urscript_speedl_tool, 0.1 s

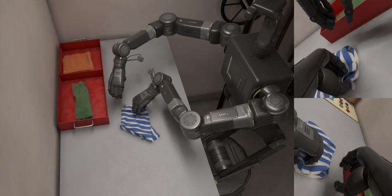R -132 1131 922, -2 99 -10, -17 -10 -98, 35, tips 15 22 124, 21 72 125, 4 72 125, -12 73 121, -28 75 109. L -36 1217 885, -6 100 -3, 92 7 39, 17, tips 15 -28 125, 21 -60 126, 4 -59 125, -12 -62 121, -28 -61 109. Base. Camera 1234, 0 79 62, 100 0 0

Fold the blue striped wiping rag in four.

speedl(in_tool([0.000, 0.000, 0.000, 0.00, 0.00, 0.00]), a=5) # right
rq_move(162) # right
set_thumb([0.000, 0.000, 0.000]) # right
set_index([0.000, 0.000, 0.000]) # right
set_middle([0.000, 0.000, 0.000]) # right
set_ring([0.000, 0.000, 0.000]) # right
set_little([0.000, 0.000, 0.000]) # right
speedl(in_tool([-0.001, -0.012, 0.001, 0.07, 0.00, 0.01]), a=5) # left
rq_move(236) # left
set_thumb([-0.004, -0.012, 0.000]) # left
set_index([0.000, 0.019, 0.001]) # left
set_middle([0.000, 0.015, 0.000]) # left
set_ring([0.000, 0.012, 0.000]) # left
set_little([-0.001, 0.016, 0.000]) # left
set_base([0.000, 0.000, 0.00])
